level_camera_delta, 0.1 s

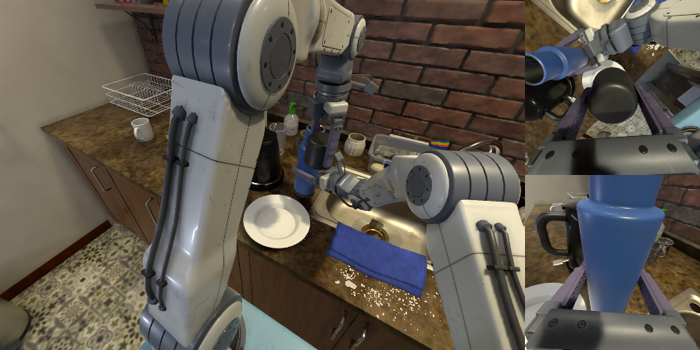R 145 483 614, -49 27 83, 87 2 50, 73. L 141 318 461, 1 100 0, 23 -1 -97, 73. Camera 621, 0 65 76, 100 0 0

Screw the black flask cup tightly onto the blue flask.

R495526502501498498490 L497484544500468501490
